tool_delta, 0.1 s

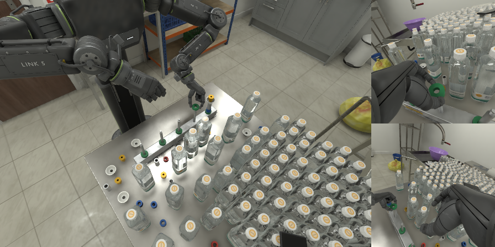R -86 414 407, 16 91 38, 93 0 -38, 28, tips 13 11 105, 13 67 105, 5 37 62, -8 34 56, -18 33 50. L 65 649 552, -9 87 -49, -98 0 18, 18, tips 14 -18 105, 12 -59 105, 6 -38 55, -9 -36 48, -19 -35 43. Base. Camera 823, 2 82 57, 100 -3 0

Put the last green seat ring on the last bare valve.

R500500500500500500501t500500500i500500500m500500499r500500499l500500500 L491500514500500500485t500494499i501507499m500500500r500500500l501501500 B500500500
